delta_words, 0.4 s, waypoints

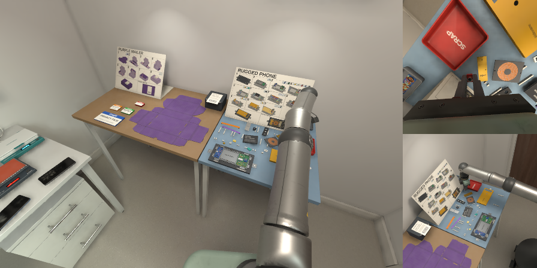R 484 645 675, 0 100 0, -88 0 -47, 13. Base. Camera 690, 0 70 71, 100 0 0

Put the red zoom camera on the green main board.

R left 55 up 13 near 40 ccw 26 close 6
